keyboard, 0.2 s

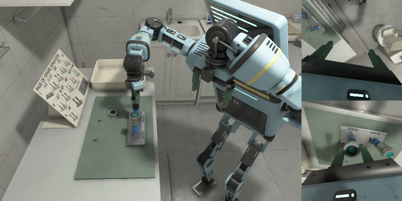R -80 735 900, 0 100 0, 39 0 -92, 48. L 190 462 579, 0 100 0, 66 0 -75, 110. Base. Camera 912, 0 64 77, 100 0 0

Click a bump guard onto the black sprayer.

R> d1 r9 x10
